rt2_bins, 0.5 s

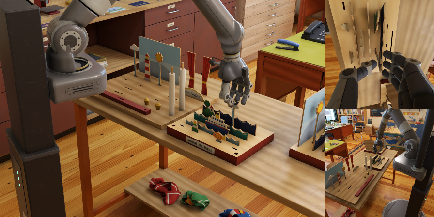R 631 -180 171, 18 4 -98, 95 24 19, 15, tips 0 -20 176, 30 17 178, 0 19 178, -30 18 178. Base. Camera -412 -1423 917, 45 77 -44, 86 -50 0

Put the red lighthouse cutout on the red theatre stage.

0 128 155 149 128 128 128 229 128 128 128 128 128 128 128 128 128 128 128 128 128 128 128
